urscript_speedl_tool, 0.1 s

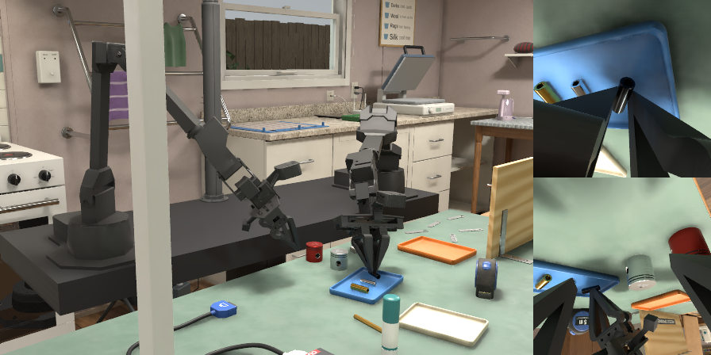R 53 356 1125, 62 77 11, -24 5 97, 66. L 220 401 1091, 6 88 -47, 93 13 36, 9. Camera 429, 0 19 98, 100 0 0

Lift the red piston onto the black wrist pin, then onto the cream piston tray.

speedl(in_tool([-0.054, 0.050, -0.001, -0.07, 0.03, 0.00]), a=5) # right
rq_move(0) # right
speedl(in_tool([-0.119, 0.009, -0.228, 0.60, -0.07, -0.12]), a=5) # left
rq_move(240) # left
